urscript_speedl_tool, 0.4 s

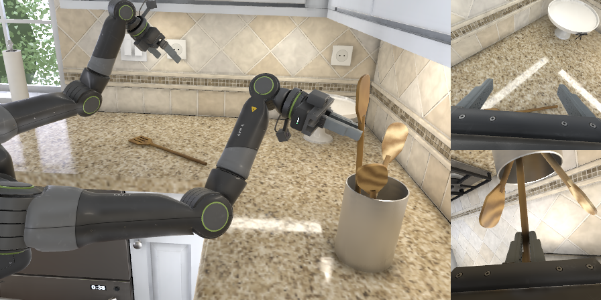R 270 264 717, 84 24 -48, 52 -11 85, 11. L -189 225 1288, 54 70 46, 66 -2 -75, 110. Camera 564, 1 40 92, 100 -3 0

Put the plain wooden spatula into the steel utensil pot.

speedl(in_tool([0.152, 0.028, 0.084, 0.06, 0.29, -0.15]), a=5) # right
rq_move(254) # right
speedl(in_tool([0.000, 0.000, 0.000, 0.00, 0.00, 0.00]), a=5) # left
rq_move(0) # left
